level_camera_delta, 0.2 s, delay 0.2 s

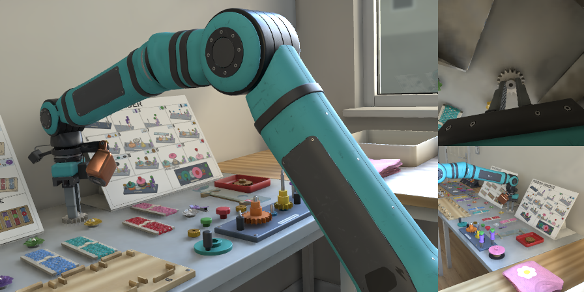R -359 288 1040, 0 100 0, -3 0 100, 20. Camera 311, -1 15 99, 100 6 0

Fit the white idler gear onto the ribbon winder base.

R503480500500499500480
